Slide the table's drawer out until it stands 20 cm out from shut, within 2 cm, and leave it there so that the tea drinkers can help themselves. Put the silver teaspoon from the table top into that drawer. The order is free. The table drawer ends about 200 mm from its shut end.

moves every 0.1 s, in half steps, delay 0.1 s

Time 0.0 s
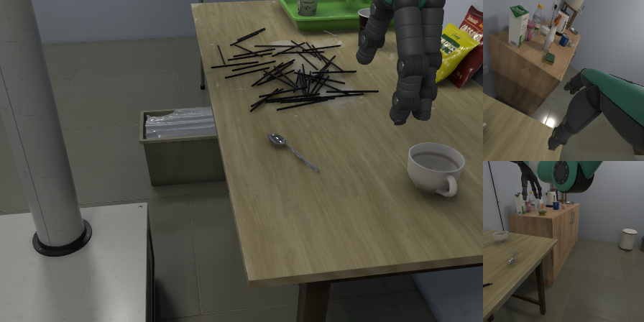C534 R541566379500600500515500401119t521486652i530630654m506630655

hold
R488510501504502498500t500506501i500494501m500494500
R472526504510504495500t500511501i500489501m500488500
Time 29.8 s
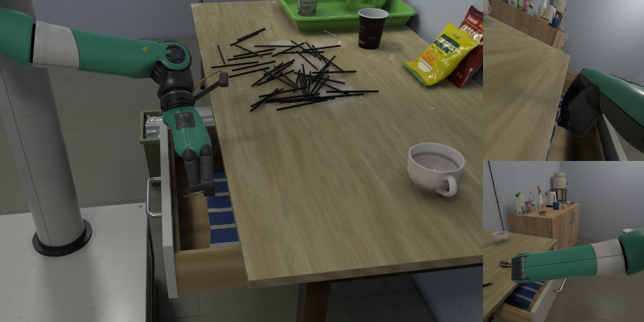C534 R484653435519596479510476403000t524546633i528565635m509555582

R500536496524494502500m500500501
R500532496520496501500
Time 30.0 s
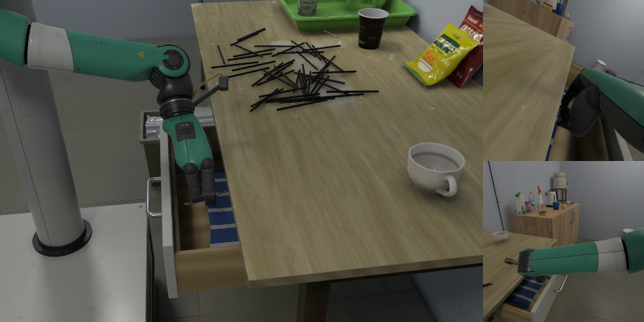C534 R484658435519598490512488402000t524546633i528565635m509555582

R502526498514496503500
R502520498510498503500m500500501
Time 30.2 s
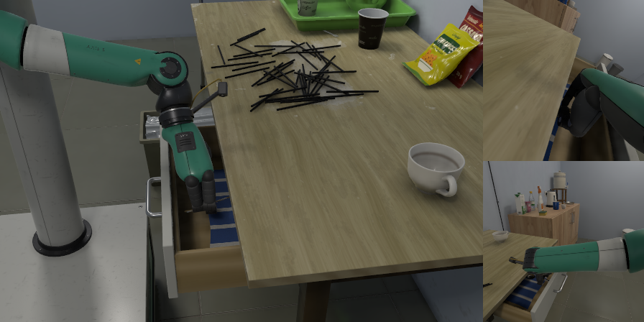C534 R484662435518598498514496401000t524546633i528565635m509555583

R502512498
hold
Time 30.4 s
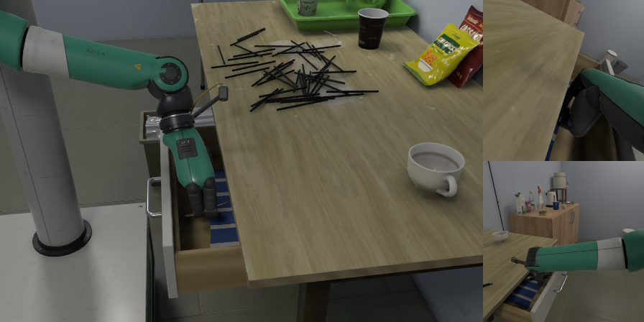C534 R485664435517599502515500401000t524546633i528565635m509555583

Ri500499500m500500499
hold
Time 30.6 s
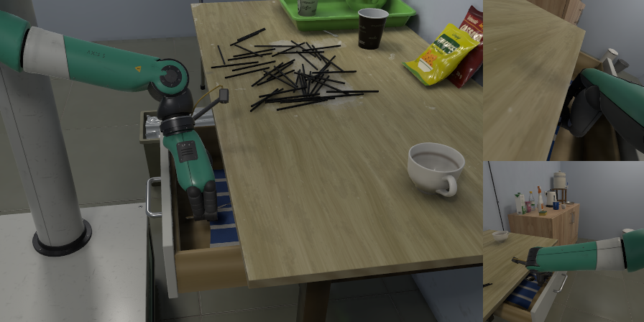C534 R484665435517599503515500401000t524546633i528565635m509555584

Rt500502499
Rt500501500m500500501
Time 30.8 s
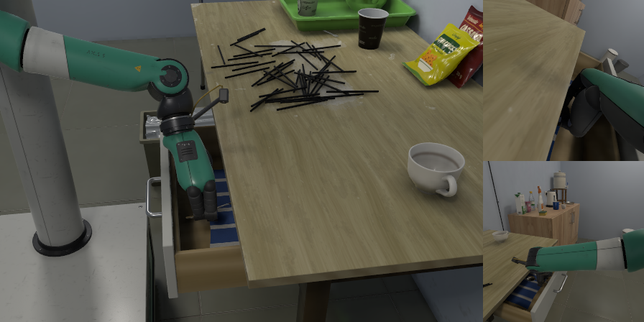C534 R484665435517598503515500401000t524546633i528565636m509555583

Rt500499500i500501500
Rt500498500
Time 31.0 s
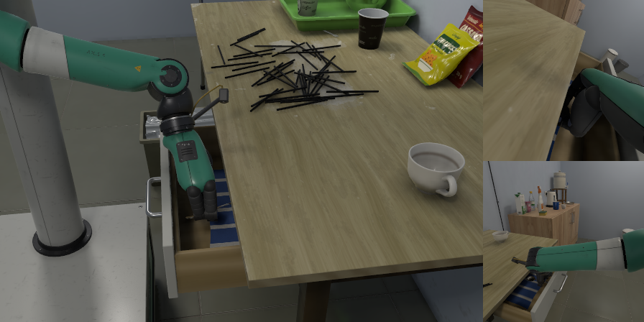C534 R484665435517598503515500401000t524545633i528565636m509555583

Rt500498500i500503500
Rt500497500
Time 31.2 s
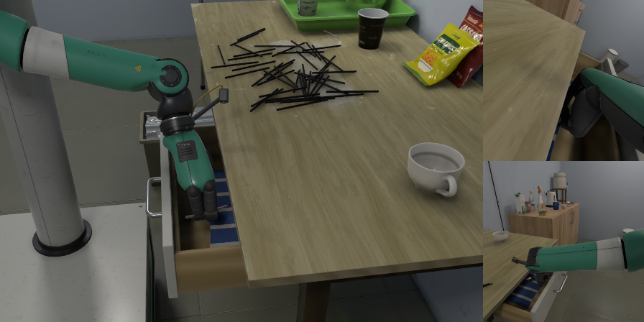C534 R484665435517599503515500401000t524544633i528566636m509555584

Rt500494500i499507500m500500501
Rt500491501i498512500m500499505
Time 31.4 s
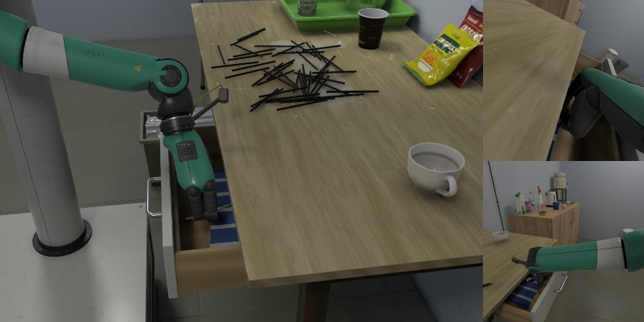C534 R484665435517598503515500401000t524542633i528568636m509555584

Rt500494500m500499506
Rt500498500m500500506
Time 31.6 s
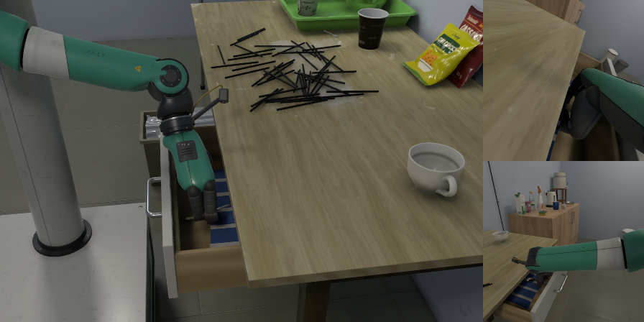C534 R484665435517598503515500401008t524537633i526576636m509554587

R500496500
R498486500t500501500m500500502
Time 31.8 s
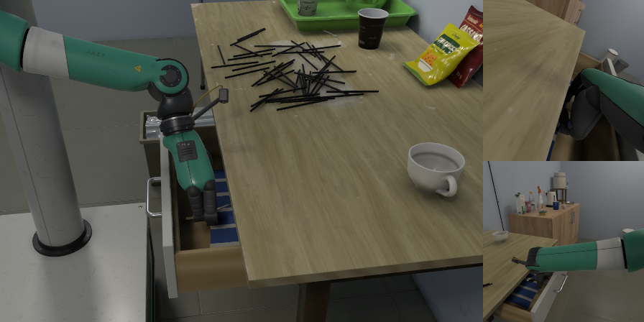C534 R484664435517598503515500401010t524536633i526580636m509554591

R494472500
R492456499m500500501
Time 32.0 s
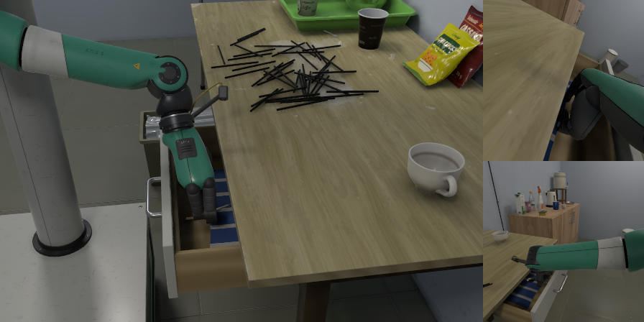C534 R484662435517599503515500401010t524536633i526580636m509554592

R494442500
R492430499
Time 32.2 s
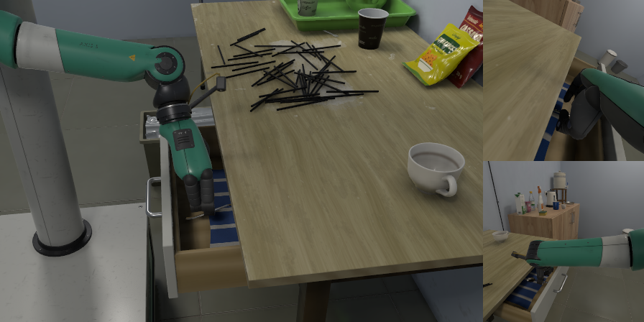C534 R483657435517598503515500401010t524537633i526580636m509554592

R490418497
R488410497
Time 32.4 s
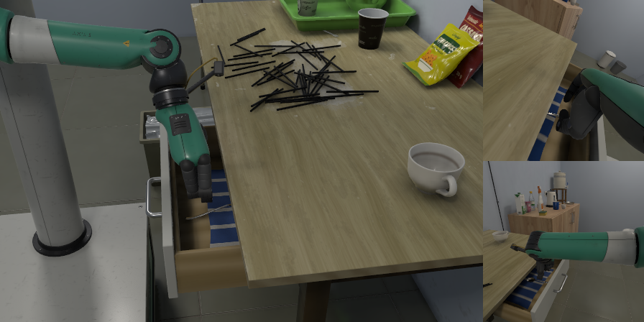C534 R482648435517598503515500401010t524537633i526580636m509554592

R490406499
R490406499500500500500
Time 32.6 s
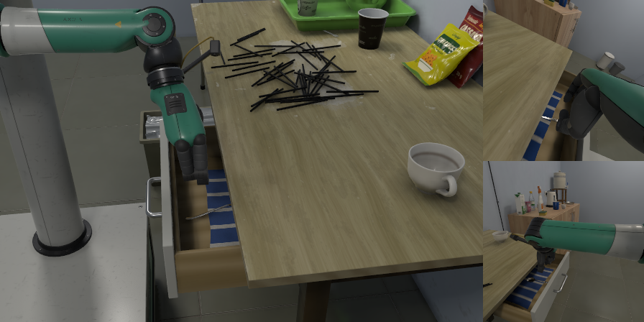C534 R481638434517598503515500401010t524537633i526580636m509554593

R492410498
R492422498
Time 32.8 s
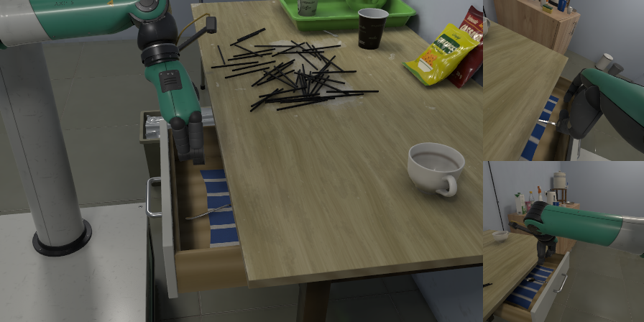C534 R480627434518598503515500401010t524537633i526580636m509554593

R492434499
R494446500
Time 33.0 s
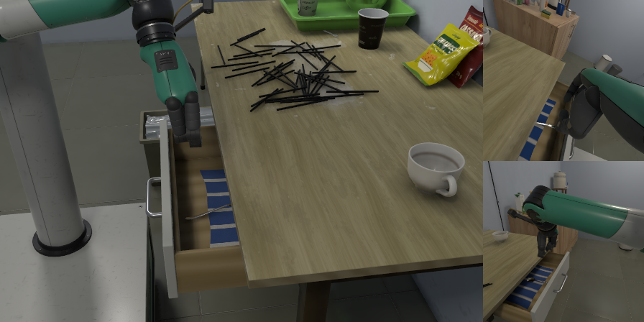C534 R479619434518598503515500401010t524537633i526580636m509554593

R498460498
R500480498
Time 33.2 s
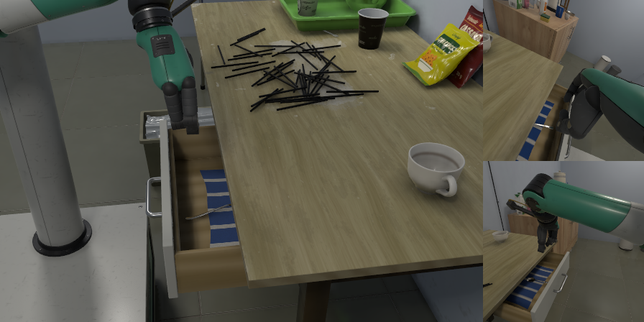C534 R478614434518598503515500401010t524537633i526580636m509554593

R500494500
hold
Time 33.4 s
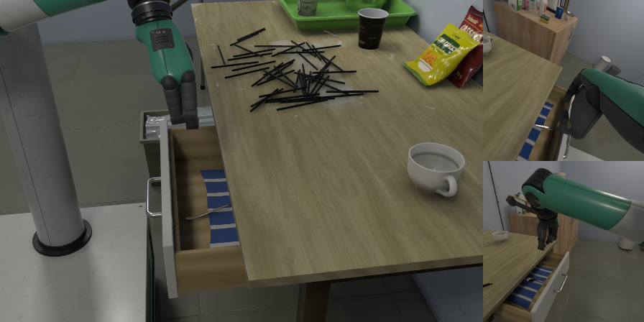C534 R478612434518598503515500401010t524537633i526580636m509554593

hold
hold
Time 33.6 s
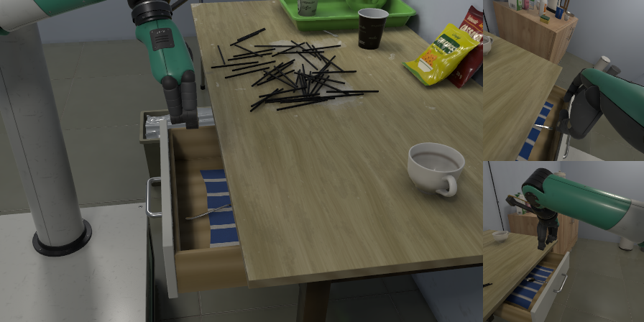C534 R478612434518598503515500401010t524537633i526580636m509554593

hold
hold
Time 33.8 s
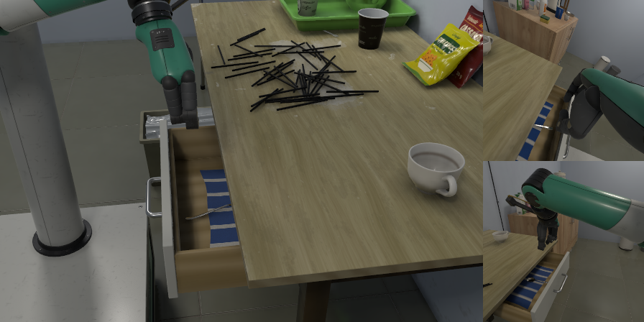C534 R478612434517598503515500401010t524537633i526580636m509554593

hold
hold
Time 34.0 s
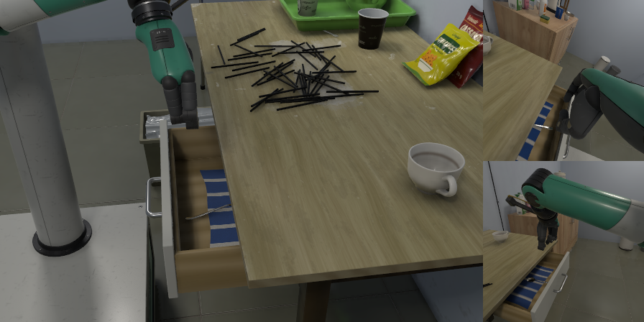C534 R478612434517598503515500401010t524537633i526580636m509554593

done
